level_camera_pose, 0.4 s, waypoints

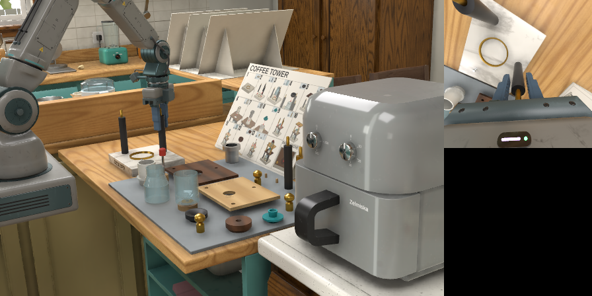R -207 416 1754, 0 100 0, 44 0 90, 31. Base. Camera 1422, -1 27 96, 100 5 0
R448604688500600500544500590031 B500500500

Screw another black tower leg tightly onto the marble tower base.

R448604688500600500483500598018
